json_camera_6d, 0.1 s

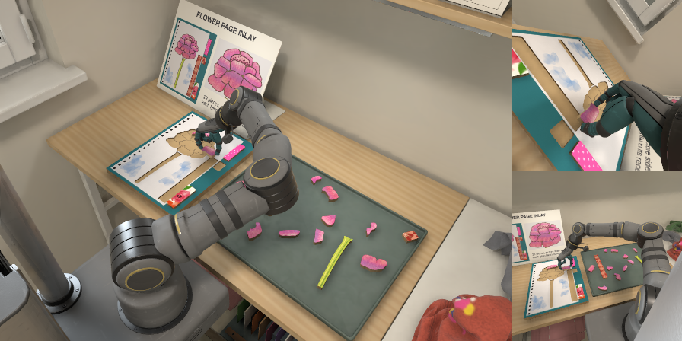R -129 -60 1175, -3 71 71, -89 -33 30, 24, tips 13 14 105, 13 65 106, 6 37 59. Base. Camera 845, 1 -71 -71
{"arm": {"position": [-0.129, -0.060, 1.175], "rotation": [-0.447, 0.622, -0.643, -0.894, -0.334, 0.298], "gripper": 0.024, "thumb": [0.013, 0.014, 0.105], "index": [0.013, 0.065, 0.106], "middle": [0.006, 0.037, 0.059]}, "base": [0.000, 0.000, 0.000]}

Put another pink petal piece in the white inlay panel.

{"arm": {"position": [-0.162, -0.098, 1.216], "rotation": [-0.481, 0.615, -0.625, -0.876, -0.361, 0.319], "gripper": 0.010, "thumb": [0.013, 0.017, 0.104], "index": [0.013, 0.062, 0.106], "middle": [0.006, 0.037, 0.059]}, "base": [0.000, 0.000, 0.000]}
